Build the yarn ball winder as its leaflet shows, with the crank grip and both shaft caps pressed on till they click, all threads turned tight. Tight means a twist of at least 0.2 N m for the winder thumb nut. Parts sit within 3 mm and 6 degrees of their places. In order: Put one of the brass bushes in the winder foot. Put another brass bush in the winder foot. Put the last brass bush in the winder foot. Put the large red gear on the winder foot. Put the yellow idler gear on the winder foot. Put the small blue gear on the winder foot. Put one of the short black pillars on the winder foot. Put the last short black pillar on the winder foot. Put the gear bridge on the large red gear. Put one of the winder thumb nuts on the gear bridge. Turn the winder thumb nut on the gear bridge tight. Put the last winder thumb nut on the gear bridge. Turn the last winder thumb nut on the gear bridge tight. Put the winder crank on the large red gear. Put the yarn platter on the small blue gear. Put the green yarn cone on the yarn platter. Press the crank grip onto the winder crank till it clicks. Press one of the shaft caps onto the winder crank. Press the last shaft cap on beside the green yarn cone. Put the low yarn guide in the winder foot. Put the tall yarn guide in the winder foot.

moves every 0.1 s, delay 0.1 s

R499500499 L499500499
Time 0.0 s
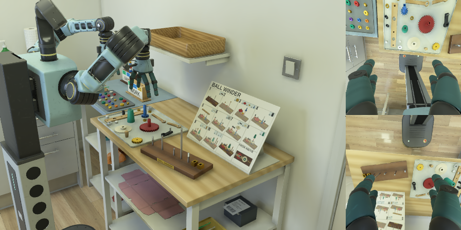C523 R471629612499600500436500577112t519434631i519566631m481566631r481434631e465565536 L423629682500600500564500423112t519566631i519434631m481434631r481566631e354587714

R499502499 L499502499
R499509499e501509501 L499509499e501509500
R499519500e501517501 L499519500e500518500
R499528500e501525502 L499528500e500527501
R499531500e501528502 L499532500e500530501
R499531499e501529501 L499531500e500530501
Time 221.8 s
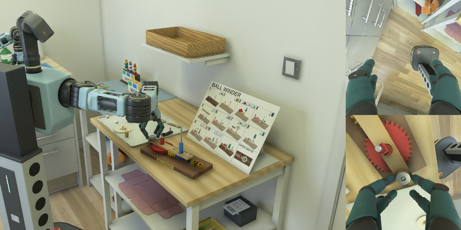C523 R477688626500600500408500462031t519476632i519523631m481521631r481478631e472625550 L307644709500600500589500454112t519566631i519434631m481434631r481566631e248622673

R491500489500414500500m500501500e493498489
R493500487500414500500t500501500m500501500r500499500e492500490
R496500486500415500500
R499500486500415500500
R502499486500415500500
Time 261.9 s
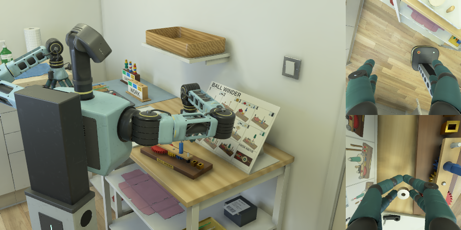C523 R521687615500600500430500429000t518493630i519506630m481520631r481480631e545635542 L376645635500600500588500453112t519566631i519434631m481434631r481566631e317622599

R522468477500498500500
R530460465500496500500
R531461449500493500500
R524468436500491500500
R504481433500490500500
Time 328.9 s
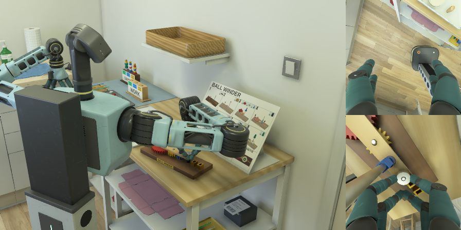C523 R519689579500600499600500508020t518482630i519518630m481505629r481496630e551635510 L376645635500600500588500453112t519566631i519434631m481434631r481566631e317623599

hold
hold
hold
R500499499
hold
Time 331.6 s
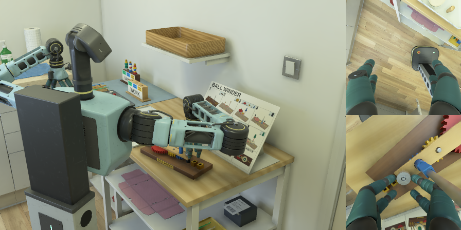C523 R524689584500600500486500599026t519479631i519522631m481521631r481479631e551635513 L376645635500600500588500453112t519566631i519434631m481434631r481566631e317622599

Rt500499500i500501500m500496500r500504500
Rm500496501r500504501
Rt500500499m500496500r500504500
Rm500495500r500505500
Rm500495500r500506500
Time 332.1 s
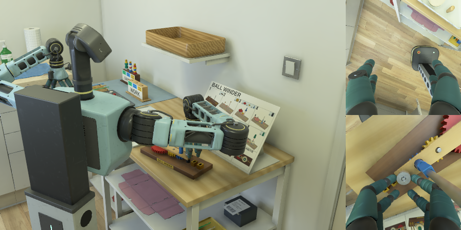C523 R524689584500600500486500599027t519479631i519522631m481516631r481484631e551635513 L376645635500600500588500453112t519566631i519434631m481434631r481566631e317622599

Rt500499500m500495500
Rm500495500r500505500
Rm500495500r500505500
Rm500495500r500505500
Rm500495500r500505500
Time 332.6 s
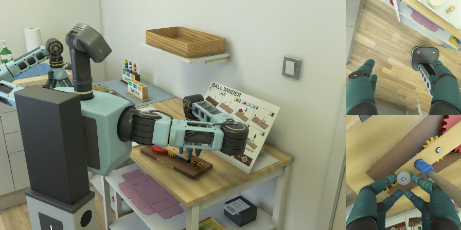C523 R524689584500600500486500599027t519479631i519522631m481509631r481491631e551635513 L376645635500600500588500453112t519566631i519434631m481434631r481566631e317622599

Rt500513496i500479492m500482490r500518490
Rt500504501i500495500m500497500r500503500
Rt500502500i500494499m500493497r500507497
Rt500515493i500474488m500474484r500526484
Rt500528484i500457472m500460466r500540465
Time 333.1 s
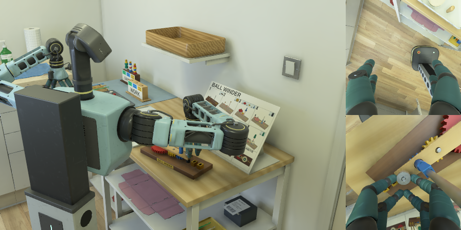C523 R524689584500600500486500599024t519481631i519521631m481506631r481494632e551635513 L376644635500600500588500453112t519566631i519434631m481434631r481566631e317622599

Rt500532480i500453464m500456457r500544456
R500499499t500531482r500544457
R500499499500502500500
R500499498500511500500
R500499496500520500500
R500499496500520500500
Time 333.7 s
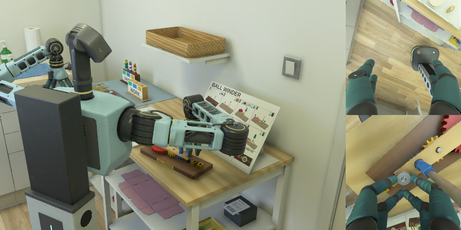C523 R524689584500600500490500600020t518483629i519519631m481505631r481496631e551635513 L376644635500600500588500453112t519566631i519434631m481434631r481566631e317622599

hold
hold
hold
hold
hold
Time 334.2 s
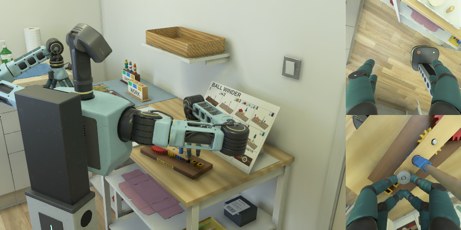C523 R524689583501600500505500600019t517483629i519519630m481505631r481496631e551635512 L376644635500600500588500453112t519566631i519434631m481434631r481566631e317622599

R498499500500497500500t501523488i500462477m500464471r500536471
R498499501500494500500t500508497i500485495m500486493r500514493
R498499502500487500500t500499500i500501500m500501500r500499500
R498499502500483500500t500497500i500503500m500503500r500497500
R498499502500484500500t500496500i500505500m500505500r500495500
R499499501t501493501i500507500m500515500r500484500
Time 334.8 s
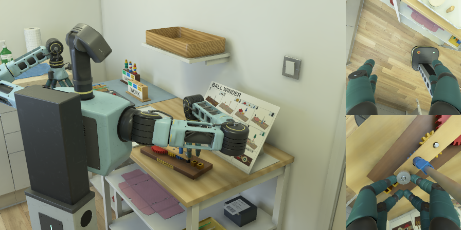C523 R524689584501600500492500600026t517480630i519522631m481508631r481493631e551635513 L376644635500600500588500453112t519566631i519434631m481434631r481566631e317622599

Rt501492501r500485500
Rt501497501i500501500m500511500
Rt500503500i500497500
Rt500504500
Rt500504501i500495501m500494500r500506500
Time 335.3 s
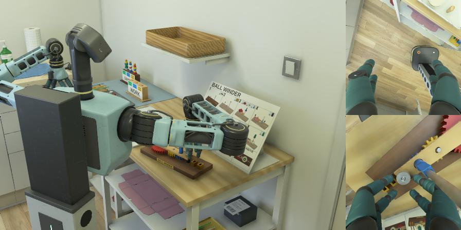C523 R524689584501600500486500599035t518474631i519526631m481522631r481478631e551636513 L376644635500600500588500453112t519566631i519434631m481434631r481566631e317622599

Rt500504501i500496501m500494500r500506500
Rt500504500i500495500m500494500r500506500
Rt500506500i500494500m500494500r500506500
Rt500501500i500498500m500494500r500506500
Rm500494500r500506500
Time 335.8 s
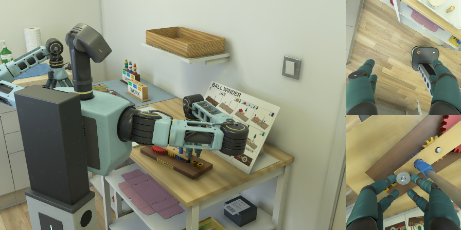C523 R524689584501600500486500599025t518480631i519521632m481516631r481484631e551636513 L376645635500600500588500453112t519566631i519434631m481434631r481566631e317622599

Ri500499499m500494500r500506500
Rm500494500r500506500
Rm500494500r500506500
Rt500508497i500488496m500491495r500509495
Rt500521491i500468485m500473482r500527482
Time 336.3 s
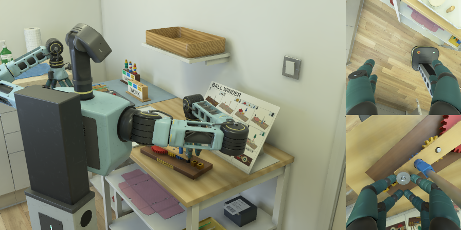C523 R524689584501600500486500599026t518479632i519521632m481507632r481493632e551636513 L376645635500600500588500453112t519566631i519434631m481434631r481566631e317622599

Rt500532482i500454469m500461465r500539465
Rt500534480i500452463m500459461r500541461
hold
R500499499500502500500
R500499498500509500500t501532481
R500499497500516500500
R499499497500516500500
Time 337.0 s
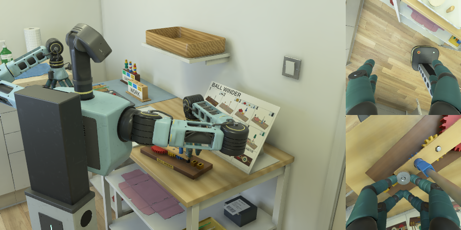C523 R524689584501600500490500599020t518482630i519519631m481504630r481495630e551636513 L376644635500600500588500453112t519566631i519434631m481434631r481566631e317622599

hold
hold
hold
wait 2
R498499500500498501500t501525488i500461476m500467474r500533474
R498499500500494501500t500509497i500485495m500487493r500513493
